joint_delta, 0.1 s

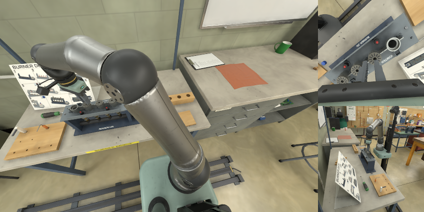R joints -48 27 1 78 0 76 81, 416 420 226, 0 0 -100, 53 85 0, 15. Torso joints 431. Base. Camera 6 135 634, 59 -12 -80, -20 -98 0

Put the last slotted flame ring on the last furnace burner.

R503433477571509496578500 B500500500
